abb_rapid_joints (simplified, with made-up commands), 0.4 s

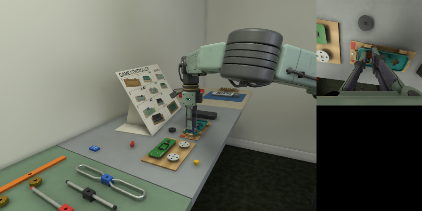R joints -35 104 91 116 78 83 -66, 632 -173 38, 0 0 -100, -24 -97 0, 13. Torso joints 616. Base. Camera 657 561 342, 14 -95 -28, -99 -13 -4
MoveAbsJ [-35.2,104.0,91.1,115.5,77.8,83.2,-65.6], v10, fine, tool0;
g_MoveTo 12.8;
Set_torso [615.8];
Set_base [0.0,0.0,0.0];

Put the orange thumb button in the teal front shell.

MoveAbsJ [-35.2,103.9,91.3,115.5,77.9,83.1,-65.6], v10, fine, tool0;
g_MoveTo 27.8;
Set_base [0.1,0.1,0.0];
